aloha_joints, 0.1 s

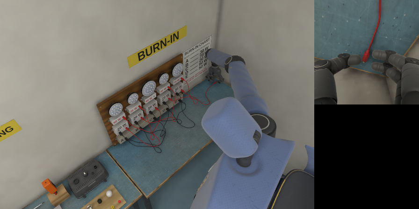R joints 79 59 -131 30 -53 30 73, 637 -1061 30, -3 -12 -99, 100 6 -4, 22, tips 0 -23 159, 15 21 160, -15 22 160. Torso joints 830. Base. Camera 8 395 1424, 47 -50 -73, -78 -61 -8
[1.379, 1.037, -2.291, 0.529, -0.921, 0.530, 1.274, 0.14, 0.000, -0.023, 0.159, 0.015, 0.021, 0.160, -0.015, 0.022, 0.160, 0.830, 0.000, 0.000, 0.000]

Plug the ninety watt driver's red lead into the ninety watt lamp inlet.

[1.296, 1.000, -2.224, 0.439, -0.937, 0.549, 1.292, 0.14, 0.000, -0.023, 0.158, 0.015, 0.021, 0.160, -0.015, 0.022, 0.160, 0.830, 0.000, 0.000, 0.000]
